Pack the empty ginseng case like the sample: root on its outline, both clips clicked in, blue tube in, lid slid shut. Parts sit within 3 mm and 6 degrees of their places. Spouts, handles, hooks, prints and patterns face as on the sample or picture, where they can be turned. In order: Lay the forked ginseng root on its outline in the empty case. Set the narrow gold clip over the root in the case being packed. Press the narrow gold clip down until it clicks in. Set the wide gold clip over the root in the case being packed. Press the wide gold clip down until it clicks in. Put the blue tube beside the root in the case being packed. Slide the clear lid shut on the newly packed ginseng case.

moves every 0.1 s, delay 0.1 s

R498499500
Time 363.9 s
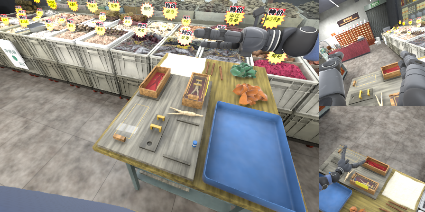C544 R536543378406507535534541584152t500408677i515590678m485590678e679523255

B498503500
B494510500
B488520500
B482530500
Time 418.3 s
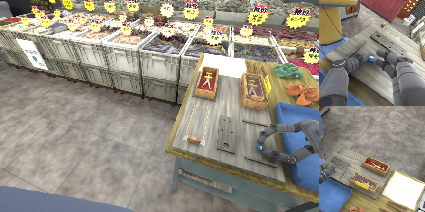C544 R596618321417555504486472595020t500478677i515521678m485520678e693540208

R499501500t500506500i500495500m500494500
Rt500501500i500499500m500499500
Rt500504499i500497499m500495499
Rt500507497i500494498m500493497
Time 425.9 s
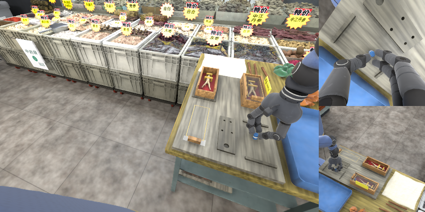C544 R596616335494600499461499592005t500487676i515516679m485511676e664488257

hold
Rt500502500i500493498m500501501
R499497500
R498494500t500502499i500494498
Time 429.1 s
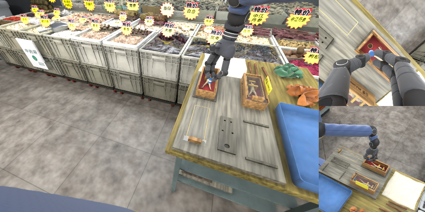C544 R565599407486599491464503593007t500485676i515516678m485513677e613488309

R492512495501500500500
R491518494502500499500
R494520494e506510502
R496518495
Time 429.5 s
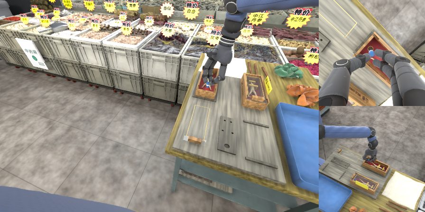C544 R562606405486599493464502593007t500485676i515516678m485513677e615491310

R497515497
R498512498
R498508499
R499503499
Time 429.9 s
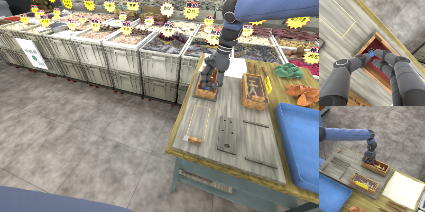C544 R562613403486599493464502593007t500485676i515516678m485513677e617494311

R499500500
hold
hold
hold
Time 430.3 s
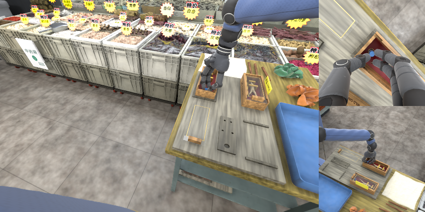C544 R562613404486599493464502593007t500485676i515515678m485513677e617495311

Rt500501500i500498500
Rt500499500i500501500
Rt500498500i500502500m500502500
Rt500498500
Ri500501500
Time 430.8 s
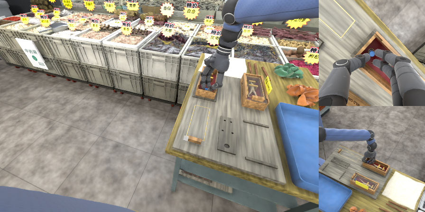C544 R562613404486599493464502593009t500484677i515517678m485513677e617495311

Rt500498500m500501500
R499498500m500502501
R499497500
R499493501
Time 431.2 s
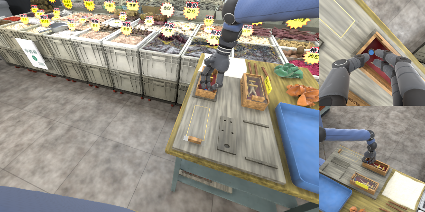C544 R562613404486599493464502593013t500481677i515518678m485515677e617495311

R500489501m500501500
R501483502501504499500m500501500
R502478503501509497500
R502479503502517495500e495491498
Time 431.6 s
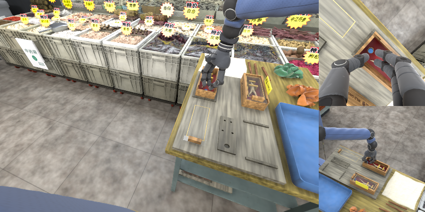C544 R562609404486599494467501594014t500481677i515518678m485517678e617493310

R501484504503524493500e497494498
R502487503503527493500e499498500
R502488503504527493500e499499500
R502490503504522494500e498499500
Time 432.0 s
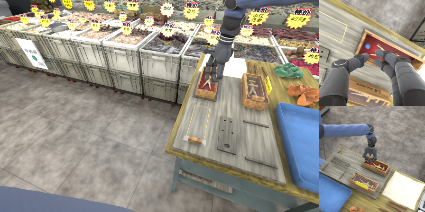C544 R564601406494600501499499600014t500481677i515518678m485517678e617489308

R501492502503516496500e498500501
R499495501502509498500e499501501
hold
hold
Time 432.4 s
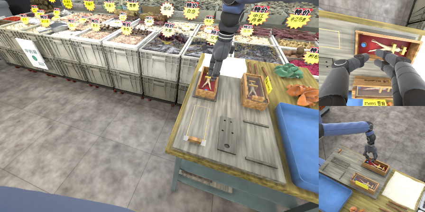C544 R565598408501600507525493597014t500481677i515518678m485517678e616488308

hold
R496499493500493499500t500494500i500506500m500506500
R493499485500484498500
R490498478500476498500
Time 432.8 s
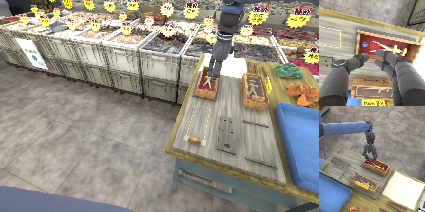C544 R564598406502600507517493598020t500478677i515520678m485520678e617487307

R488498473500470498500e506485487
R486499470500467497500m500501500e504483486
R485499469500466497500e503484487
R486499470500466497500e503486487
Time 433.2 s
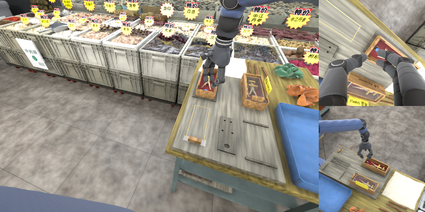C544 R559598392503600509464493593026t500475677i515524678m485523678e619479300

R487499470500466497500e502485487
R486499469499466497500e500486488
R486498469499466496500e499485488
R486499470499466496500e498486488
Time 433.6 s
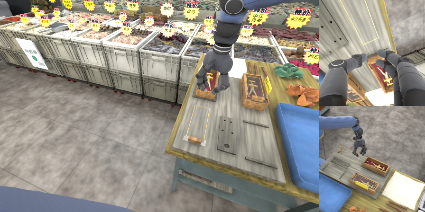C544 R553598378503599510422496562026t500475677i515524678m485523678e619471293

R486499470499467496500e498486488
R486499470499467496500e498486489
R486498470499466496500e497486489
R486499470499466496500e497487489
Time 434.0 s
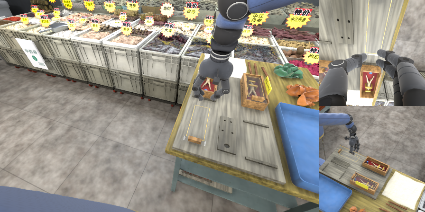C544 R549598367504599512402501521026t500475677i515524678m485523678e618466289

R486499470499467496500e496487489
R486499469499466496500e495487489
R486499470499466495500e495488490
R486499470499467495500e494489491
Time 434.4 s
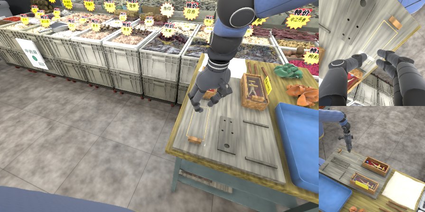C544 R544598353504599513405508469026t500475677i515524678m485523678e616459283

R486499470498467495500e494488491
R486499470498466495500e493489491
R486500470499466495500e493489491
R486504470499467495500e493492495
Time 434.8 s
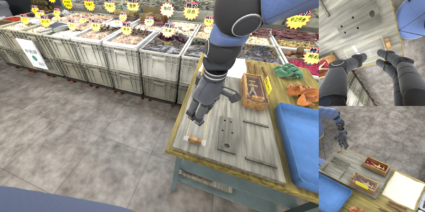C544 R538598340505599514434514426026t500475677i515524678m485523678e612452279

R487508473498470496500e493496500
R491515482498481497500
R496519493499492499500
R498514498500497500500
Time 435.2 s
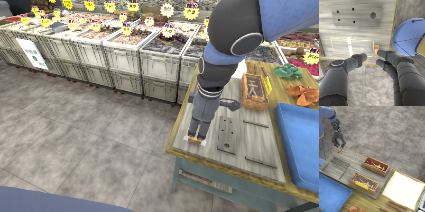C544 R535604330505599515466516407026t500475677i515524678m485523678e608450279

hold
hold
hold
R498506498
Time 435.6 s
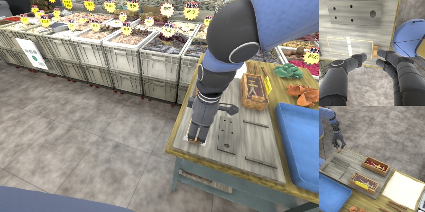C544 R534606330505599515468516407026t500475677i515524678m485523678e608452281

R497514496
R497519496e496510514
R498519497
R499516498
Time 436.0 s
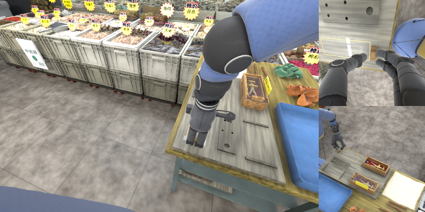C544 R534613328505599515467516407026t500475677i515524678m485523678e607455285

R499513499
R499509500
R499506500
hold
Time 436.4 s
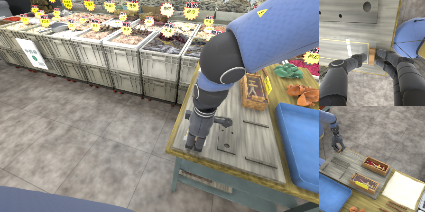C544 R534618328505599515467516407026t500475677i515524678m485523678e606459290

hold
R499500500
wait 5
R499501499
hold
R499500500
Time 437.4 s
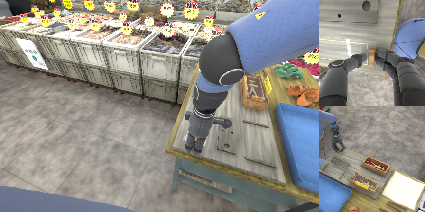C544 R534619328505599515467516407026t500475677i515523678m485523678e606460291

Ri500501500
Rt500505500i500495500m500496500
R499500500500500499500i500495500
Rt500505500m500495500
R498500500500500500500t500505500i500495500m500495500
Rt500505500i500495500
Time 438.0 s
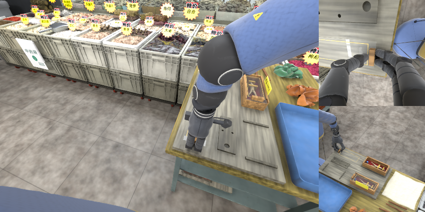C544 R534619328505599515467516407016t500480677i515519678m485519678e606460291

Rt500501500i500501500m500495500
Rt500510495i500493497m500493497
Rt500521490i500485494m500485494
Rt500529485i500478491m500479490
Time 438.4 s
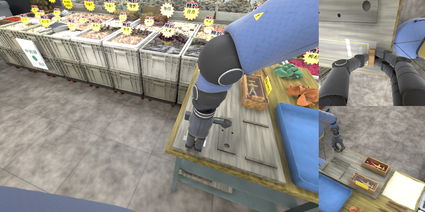C544 R534619328505599515467515407012t500482676i515517678m485517678e606460291

Rt500527486
hold
Rm500479491
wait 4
R499497499
R499494499
R499491500
